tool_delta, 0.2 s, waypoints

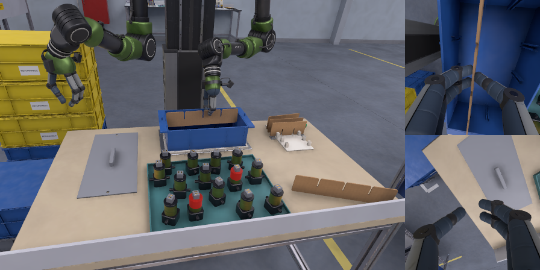R -403 339 737, 0 100 0, 97 0 -24, 21, tips 0 -20 146, 12 18 146, -12 18 146. L 51 446 925, -2 99 11, 20 11 -97, 0, tips 0 9 144, 12 -6 146, -12 -6 146. Base. Camera 561, 3 52 86, 100 -5 0

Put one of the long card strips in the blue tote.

R500500500500500500501t500499499i500500501m500500501 L500501510t500490496i500508496m500509496 B500500500
